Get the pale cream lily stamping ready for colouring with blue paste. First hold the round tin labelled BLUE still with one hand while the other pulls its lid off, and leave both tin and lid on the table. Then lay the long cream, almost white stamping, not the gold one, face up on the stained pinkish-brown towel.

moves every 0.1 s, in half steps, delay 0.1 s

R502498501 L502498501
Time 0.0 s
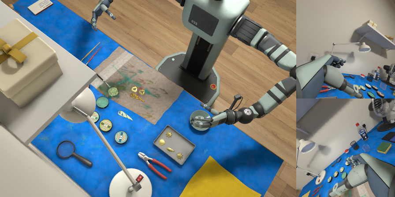C565 R460749463540513409412532466081t513490603i518589604m503590605r489590602e491765571 L562761362414520546550533580080t513510603i518411604m503411605r489410602e665730394

Rm500499500
Ri498500500m500484499r500491501
Ri496500500m500463488r500464495
Ri496500500m501453468r502447473
Ri497500500m502465463r502458456
Rm501485474r502482464
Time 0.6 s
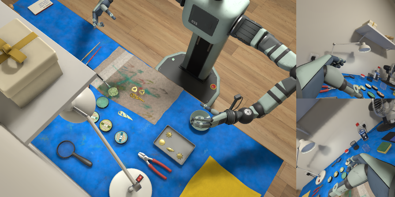C565 R460749463540513409412532466062t513490603i514589604m504540577r491536577e491765571 L562760362414520546550533580080t513510603i518411604m503411605r489410602e665730394

Rr501497482
Rm500499495r500499494
Rm500500496r500500496
R501504503 L501504503
R501516503e500516500 L501514503e498516499
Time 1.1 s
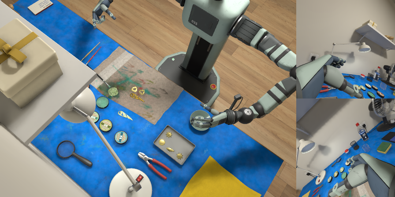C565 R460750464540513409412532466061t513489603i513589604m505536563r491534556e491765571 L562761362414520546550533580080t513510603i518411604m503411605r489410602e664730394

R502530501r500500499e498532499 L502528501e500532500
R502540501e500540500 L502542501e498542499
R502550501e504544502 L502550501e495546496
R501546503e502542501 L502544501e495542496
R501538503e500538500 L501538503e498538499
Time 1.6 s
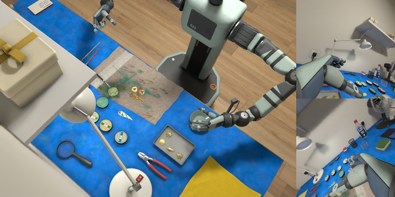C565 R460762463540513409412532466061t513489603i513589604m505537563r491534556e492776571 L562773362414520546550533580080t513510603i518411604m503411605r489410602e664741394

R502534501e498536499 L501534503e498538499
R502536501e498538499 L502536501e498538499
R502538501e500538500 L502538501e498540499
R501536503e500536500 L501536503e500538500
R501534503e500536500 L501534503e500536500
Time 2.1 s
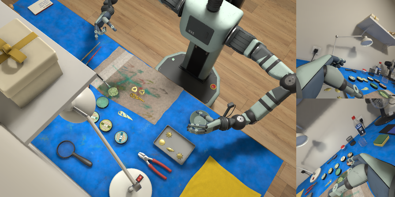C565 R460772463540513409412532466061t513489603i513589604m505537563r491534556e492787571 L562783362414520546550533580080t513510603i518411604m503411605r489410602e664752394

R502530501e498534499 L502530501e500534500
R502520501e495528497 L502522501e503530504
hold
hold
hold
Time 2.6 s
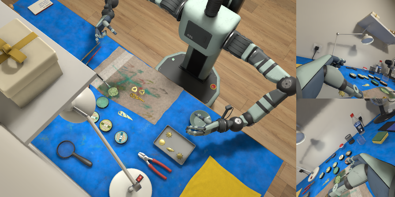C565 R460776464540513409412532466061t513489603i513589604m505537563r491534556e491792571 L562788362414520546550533580080t513510603i518411604m503411605r489410602e665758394

hold
hold
R502502492499500502500 L488500501498498495500t500498501i500502501m500502500r500503500
R502504481500502504500 L469502501497494488500t500496501m500501500
R502506463502504505500 L442504501497490479500t500483504i500509503m500505501r500503500
R503508442500506509500 L418506501495488469500t500499500i500502500m500502500
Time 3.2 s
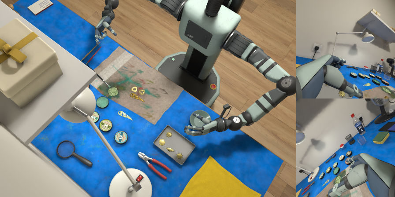C565 R460777460538514409411530467061t513489603i513589604m505537563r491534556e489789570 L557789361414526543550530581080t513507604i518413605m503412605r489413602e659752393

R504510422500508513500 L402508500493486463500
R506512408502510514500 L397508502492484461500
R508514400501510516500 L395510501492482461500i500498500
R508514400501510516500 L395510501494482462500
R509514398501510516500e464396385 L394510500493482459500
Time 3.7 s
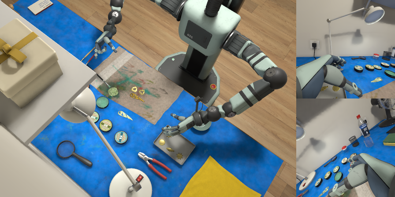C565 R461781436529520406405519474061t513489603i513589604m505536563r491534556e477763554 L530793361424558529547518586080t513507604i518414605m503414605r489414602e629733394

R509514396501510516500e472422372 L394510500493484459500
R509514396501510516500 L393510502492484461500
R511512401499510515500 L395512501492482461500
R512510415500510513500 L402512500494482462500
R509508434501508512500 L411510502494484466500
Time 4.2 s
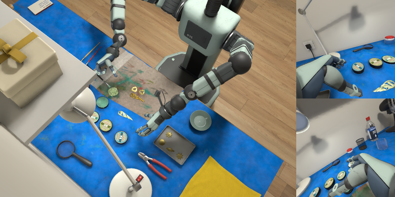C565 R462786408517525405401505484061t513489603i513589604m505536563r491534556e474748521 L500797360449585513538508592080t513507604i518414605m503414605r489414602e589731408

R507504457 L435506502494490475500
R505502476500502504500 L461504504496494485500
R505498489 L486500502499496493500
hold
hold
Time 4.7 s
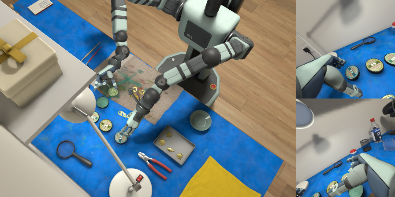C565 R463787400513526404401500487061t513489603i513589604m505536563r491534556e475747512 L487799360463593507532505595080t513507604i518414605m503414605r489414602e574740415

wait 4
L504498500
hold
hold
L501504494
L495514482499500502500
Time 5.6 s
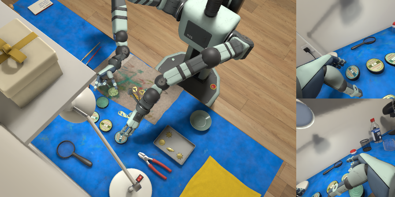C565 R463787400513526404401500487061t513489603i513589604m505536563r491534556e475747512 L488799359463593507532505595080t513507604i518414605m503414605r489414602e574740415

L489530466500500504500
R502498501 L484540455
L485546457501500503500
L489546468500500504500
L495540482
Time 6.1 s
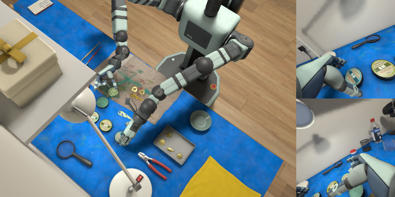C565 R462787400513526404401500487061t513489603i513589604m505536563r491534556e474747512 L483809349461592508532506595080t513507604i518414605m503414605r489414602e569760411

L503532495
L504520502
L505512503
L505506503
hold
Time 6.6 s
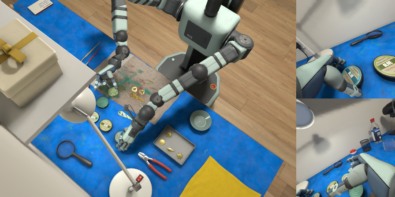C565 R462787400513526404401500487061t513489603i513589604m505536563r491534556e474747513 L482816348460591507532506595080t513507604i518414605m503414605r489414602e568766411

hold
hold
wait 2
L506496505
hold
hold
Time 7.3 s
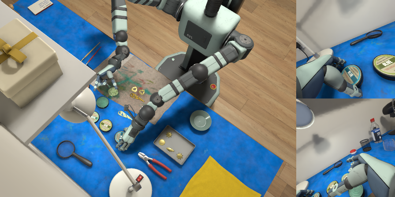C565 R462787400513526404401500487061t513489603i513589604m505536563r491534556e474747512 L482816348460591507532506595080t513507604i518414605m503414605r489414602e568764411

hold
Rt500502500i500499500 L505500504t500496501m500502500r500502500
Rt500501500 L505500509t500493501i500503500m500505500r500505500
Rt500510503i500490503m500500499r500500499 Lm500505500r500505500
R504498500t500502501i500498501m501500500r501500500 Lt500496500i500504500m500505500r500505500
R509498495498500499500r500500501 Lt500497500i500504500m500505500r500505500
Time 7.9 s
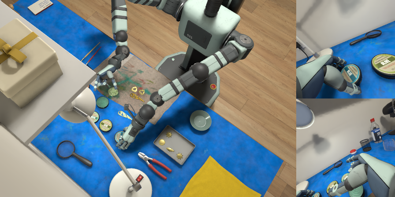C565 R462787400513526404401500487053t513494605i513584606m505537562r492534555e475747512 L482816349460591507532506595070t513501605i518417606m503418605r490418602e568763411

R513500491494500499500r500500501 Lt500497500i500504500m500505500r500505500
R523500484487502498500 Lt500497500i500504500m500505500r500505500
R533502476483500499500 Lt500497500i500504500m500505500r500505500
R544502463477500498500 Lt500499500i500504500m500501500r500505500
R551504458473500496500 Lt500502500i500504500m500499500r500505500
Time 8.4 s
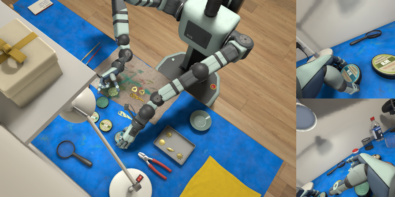C565 R468787395513515402401500487055t513493604i513585605m506536562r492534556e475750504 L482816349460591507532506595061t513498605i518423606m503425605r490426602e568763411

R557504454470500497500 L504490502t500495500i500501500m500502500r500502500
R557504454469500496500 L505478503t500483500i500506501m500505500
R556504451469500496500 L509456509t501473498i500511500m500508499
R554502452470500497500 L516438514t501474498i500514500m500509499
R548500454475500497500 L524422525t501476497i499511499m501514498r500505500
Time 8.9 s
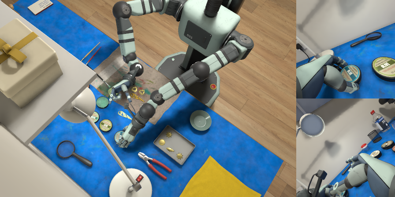C565 R483788381513487402401500487055t513493604i513585605m506536562r492534556e484757481 L483809350460591507532506595055t513493605i518428606m503423605r490429602e570755411

R539498454481500498500 L532412535m501515498
R528496460487500498500 L534408540
R517496468 L533414538m501514498r500505500
R508498477498500499500 L524434529
R502498487 L516456518
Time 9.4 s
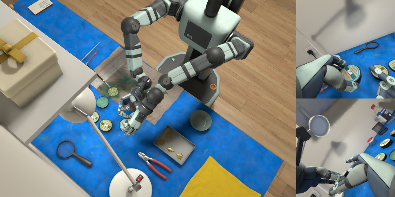C565 R490787370513474404401500487055t513493604i513585605m506536563r492534556e490763471 L491787358460591507531507595055t514494605i518429606m503424605r489431602e580732416

L509478509t499475496m501513498
R503498499
hold
hold
R501498503
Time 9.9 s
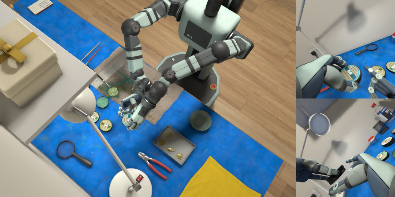C565 R490787369512474404401500487055t513493604i513585605m506536562r492534556e490764470 L492783360460591507531506595055t514494605i518429606m503424605r489431602e581730417

Lt498475496r501503499
hold
R501496503 L499500502
hold
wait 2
R503498495t500504500i500497500 L504498502499500506500t499476497i500509499
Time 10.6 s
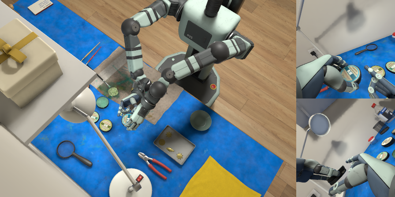C565 R490787369512474404401500487055t513493604i513585605m506536562r492534556e490764471 L492783360460591507531506595055t513494605i518429606m503424605r489431602e581730417

R504498486t500505500i500495500 L506498501500500513500t499477497
R505500476t500505500i500495500 L509498500499500521500t499478497i499508499m501512498
R504500469t500504500i500495500 L508498502498500528500t499478498
R503498475t500505500i500495500 L505498503499500526500m501512499
R501498485t500505500i500495500 L505498503500500518500t499478498i499507500
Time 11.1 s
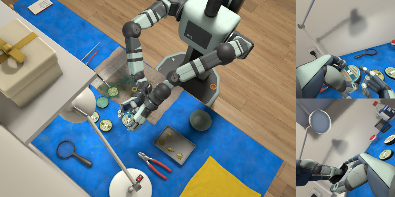C565 R491787363513474404401500487045t513500605i513578605m506536562r492534556e492768468 L492783360445583507530512595055t512495605i518429605m503424605r489431602e589727412

R501498494t500504500i500495500
R503498499t500504500i500495500
Rt500503500
Rt500511500i500488500m500500498r500500498 Lt501479498
Rt500519499i501480499m500500497
Rt501522499i502477498r500500497
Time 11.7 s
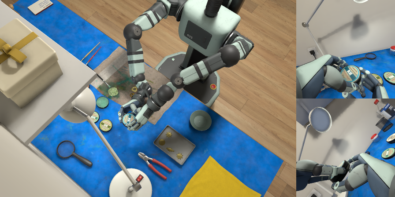C565 R491787361513474404401500487038t513504604i513573605m506537561r492534555e493768467 L492783360440580507529514595055t512495605i517429606m503424606r489431602e590727411

Rt501523498i502477497m500500497
Rr500500498
Rm500500497r500500498
Rr500500498
hold
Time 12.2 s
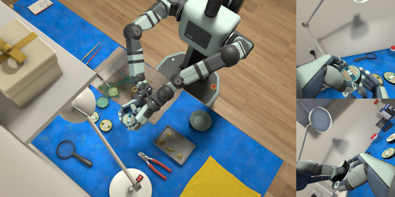C565 R491787361512474404401500487037t513505605i513573605m506537557r492534552e493768467 L492783360440580507529514595055t512495605i517429606m503424606r489431602e590727411

Ri502477497m500500497r500500498
hold
hold
Rm500501498r500501498
L501496503
L501492503
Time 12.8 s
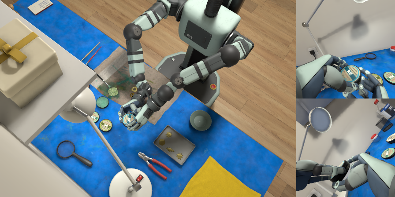C565 R491787361512474404401500487038t513505605i513573605m506537553r492535548e493768468 L492783360440580507529514595055t512495605i517429606m503424606r489431602e590727411

L501488503
Rr500501499 L501486503
L501482503
L501476503
Rt497523498 L504470502
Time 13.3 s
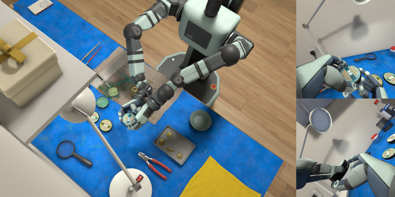C565 R491787361513474404401500487038t514505605i513573605m506538552r492536547e493768467 L492779360440580507529514595055t512495605i517429606m503424606r489431602e590726412

L517474497
L530476492500502500500
L543488489500504500500
Rt502522498 L551502486500508500500
L546526487500516500500
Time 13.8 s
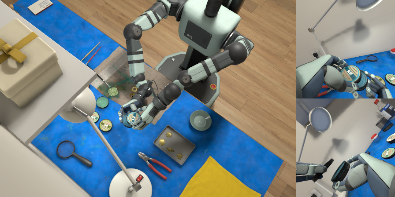C565 R491787361513474404401500487038t511505605i513573605m506538552r492536547e493768467 L501775357440580509532514594055t513495605i517429606m503424606r489431602e599722410

L534548489500524500500
L518566491500532500500
Rt503523498 L510576494500536500500
L505584498500536500500
L504580500500536500500t501479497i500514499r500503500
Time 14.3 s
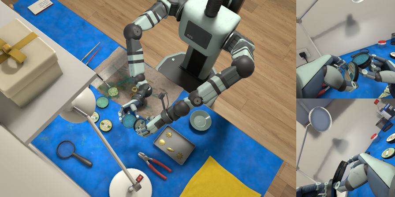C565 R491787361513474404401500487038t512505605i513573605m506538552r492536547e493768467 L506794355446580526558514580046t512488605i517425606m504434605r490434601e604733398

L505572498500534500500t503482497i500521498m500505499
L506566496500528500500
L507556499499518502500r500502500
L509546500499510502500
L507536499
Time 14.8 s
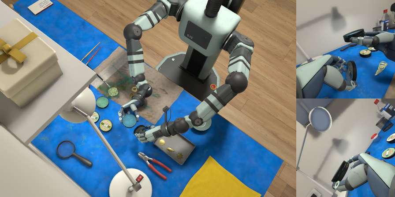C565 R491787361513474404401500487038t512505605i513573605m506538552r492536547e493768467 L507811355453580538575514565044t512489605i518424606m504439604r490437602e602748390

L506528501t503481497r500502500
L506520501
L506518501t501479496i499519498r500502500
hold
Rt503523498i501477497
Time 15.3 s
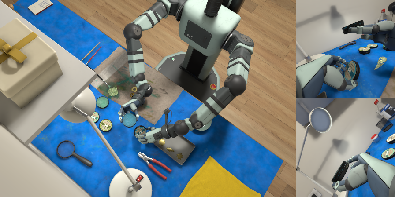C565 R491787361513474404401500487038t512505605i513573605m506538552r492536547e493768467 L509816355453580538575514564024t514475603i518438605m504439603r490439601e602751389

Lt501487496i499512498m500507500r500502500
Lt499510503i500496502m499499502r500499501
L500496504t498509504i500498502m499500502r500502501
Lt498506503i500500501m500502501r500504500
Lt499499501i500505500m500505500r500505500
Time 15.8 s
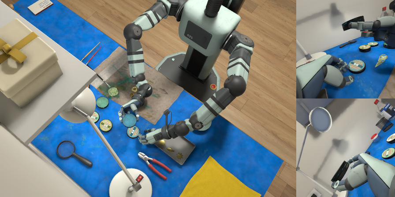C565 R491787361513474404401500487038t514505605i512572605m506538552r492536547e493768467 L508816355452579538575514565021t513476604i518442605m503441605r490441602e602751389

Lt500496500i500505500m500506500r500505500
Lt500496500i500505500m500505500r500505500
Lt500496500i500505500m500505500r500505500
Rt500523497 Lt500496500i500505500m500505500r500505500
Lt500496500i500505500m500505500r500505500
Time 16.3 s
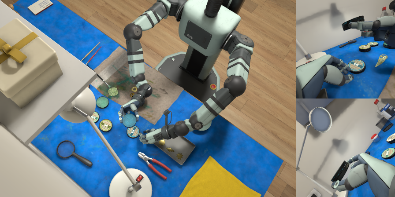C565 R491787361513474404401500487038t514505605i512572605m506538552r492536547e493768467 L508816355452579538575514565007t513470604i518450605m503449605r490449602e602751389

Lt500496500i500505500m500506500r500505500
Lt500496500i500506500m500506500r500505500
Lr500502500
Lt499505502i500494502m500505496r500503499
Lt500519503i500481503m501511484r501510491
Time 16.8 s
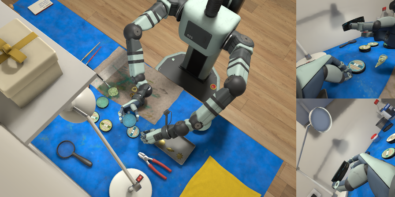C565 R491787361513474404401500487038t513505604i512573605m506538552r492536547e493768467 L508816355452579538575514565000t512467605i518455606m503458605r490454602e602751389

Lt501529502i499463500m502510468r502517473
R501498503 Lt501533498i497465497m501504467r502510462
Lt501524497i496477496m501496476r501502467
Lt500517496i496488496m500496489
hold
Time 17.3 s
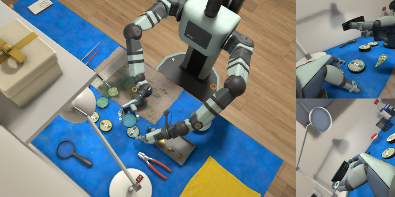C565 R491787361513474404401500487038t513505604i512573605m506538552r492536547e493768467 L508816355453579538575514565053t513505605i514414605m505464564r492468559e602751389

Li499497499m500499498r500499497
Lr499498498
hold
Lt500498501i500501500r500499499
Rt500522498 L501492503t500496501i500504501
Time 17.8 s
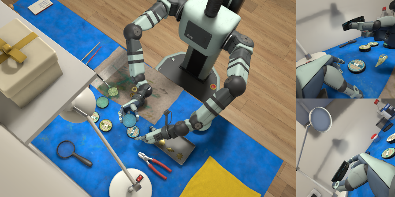C565 R491787361513474404401500487038t513505604i512573605m506538552r492536547e493768467 L508816355452579538575514565059t513510603i513412604m505463562r491466556e602751389

L504482502t500492502i500506502
L506468501500496500500t500497501i500502501
L508450502503492499500
L505440504508484497500
L499434506511474496500
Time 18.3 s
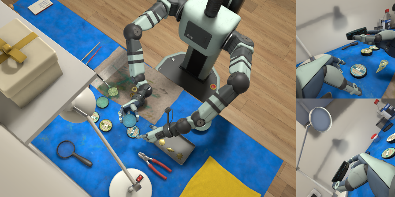C565 R491787361513474404401500487038t512505604i512572605m506538552r492536547e493768467 L510806354450579537570511570053t513505605i513416605m505463562r492466555e605743392

L497434507511468496500
L495436506512466494500
L496436505513466495500
L496436505513466495500
L495436506512466494500
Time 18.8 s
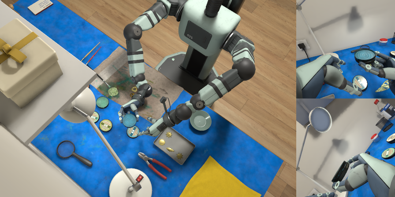C565 R491787361513474404401500487038t512505604i512572605m506538552r492536547e493768467 L508789355443577529544499590053t513505605i513416605m505463562r492466555e605729400

L494436508512466494500
L482448509511472496500
L464464510508478497500
L449486514505486498500
L443506517
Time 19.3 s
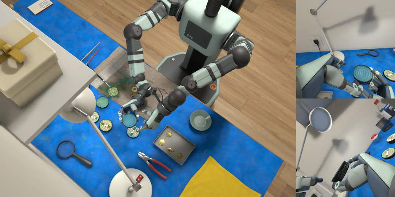C565 R491787361513474404401500487038t512505604i512572605m506538552r492536547e493768467 L500777357440577521521490597053t513505605i513416605m505463562r492466555e595725409

L453520515
L473528511
L490524506
L498518504
L500510504
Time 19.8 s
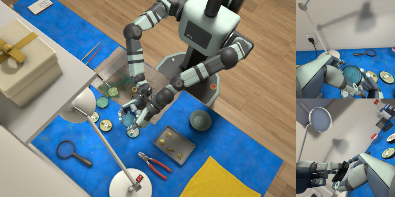C565 R491787361513474404401500487038t512505604i512572605m506538552r492536547e493768467 L493783359440577521521490597053t513505605i513416605m505463562r492466555e589730409

hold
hold
hold
L501502503t500499500i500501500
L501506503t500496500i500504500
L501506503
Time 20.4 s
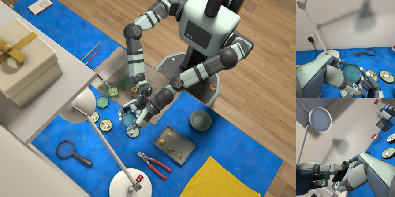C565 R491787361513474404401500487038t512505604i512572605m506538552r492536547e493768467 L493784359440577521521490597052t513504605i513417606m505463562r492466555e588730409

Lt500497500i500504500
Lt500497500i500504500
Li500504500
Lt499497500i499504500
L501498503t499497500i499499500
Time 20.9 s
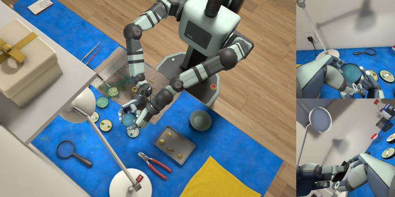C565 R491787361513474404401500487038t512505604i512572605m506538552r492536547e493768467 L493785359440577521521490597043t513499605i513423606m505463562r492466555e588730409

Li500499500
Lt500498500
Lt500498500i500499500
hold
Lt500498500
hold
Lt500498500
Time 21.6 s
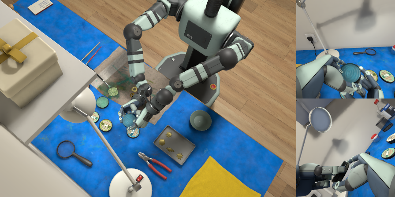C565 R491787361513474404401500487038t512505604i512572605m506538552r492536547e493768467 L492785359440577521521490597040t512495605i512421605m505463562r492466555e588730409

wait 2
Lt500499500i500503500
Lt501493500i501509501m500500498r500500498
Lt501486499i501516500m500500497
Lt501483499i501518500r500500497
Lt501482498i501518499m500500497
Lt501481498i501518499r500500498
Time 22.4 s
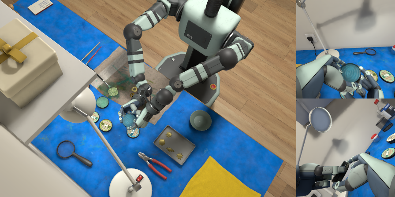C565 R491787361513474404401500487038t512505604i512572605m506538552r492536547e493768467 L492785359440577521521490597036t512493605i513425606m505463558r492466552e588730409

Lm500500497r500500498
Lr500500498
hold
Rt501521498i502481498 Lt502482498m500500498r500500498
Rt501519499i502482499
Rt501510501i501492501m500500502r500500501
Rt500497501i500505501m500499505r500499503 Lm500499498r500499498
Rt501491500i500511499m499501506r500499505
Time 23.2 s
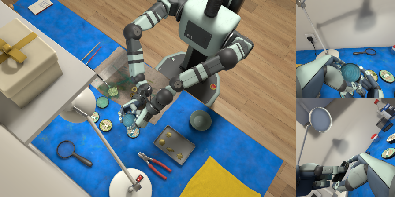C565 R491787361513474404401500487039t512504605i513574606m506537554r492536547e493768467 L492785359440577521521490597036t513493605i513425606m505463554r492466549e588730409

Rt501489499i500514498m499499507r500500506
Rt500489498i500511498m500500505r500499505
Rr500499504
Rt500496499
Rm500500501
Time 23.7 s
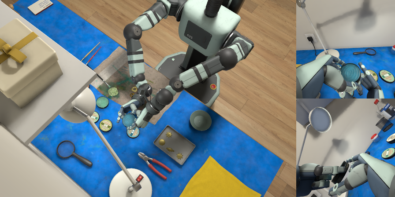C565 R491787361513474404401500487061t513490603i512588604m505537562r492534556e493768467 L492785359440577521521490597037t513493605i513425606m505462553r492465547e588730409

hold
Rt500505501i500499500
R500500513t500508500i500496501
R498500528t500510496i500493500
R496500545501498503500t500511491i500492495 L496506498498500499500
R495504557505496504500t500510488i500491490 L491516496
R493508552514490509500t500510490i500492487 L478536490496498500500
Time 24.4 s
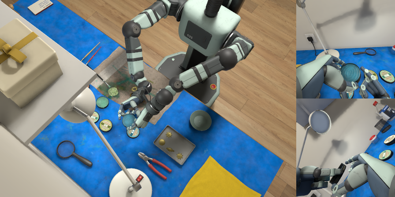C565 R490788368514475404401499486040t513504598i513576603m505537562r492534556e489763472 L492786359440577520521491597037t513493605i513425606m505462553r492465547e587732409

R491510538525484516500t500505495i501492491 L467552482493496501500
R492512527532480522500t500504498i500497495 L460568477491496500500
R494512522535476525500t500503499i500496498 L457576473489496499500
R496512518536476526500t500505499i500499499 L462574478491496500500
R496512518537476524500t500501500 L472566484493498501500
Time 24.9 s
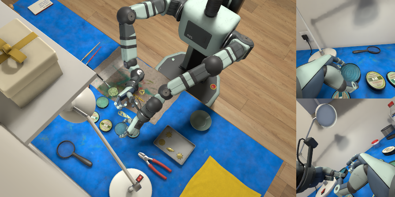C565 R488792377532506405406488467027t513512591i513567591m505537562r492534556e484750483 L481804352440579513519498598037t513493605i513425606m505462553r492465547e573752409

R498512519537476524500t500501500i500498500 L486550491
R498512519537476524500t501504499i501494499m500500498r500500498 L497540496
R497510516537476524500t501509498i502490498m500500497 L504530500499498502500
R498512514536476526500t500498500i500501501m500500501r500500501 L504524502
R499512515536476526500m500500502r500500501 L504516502
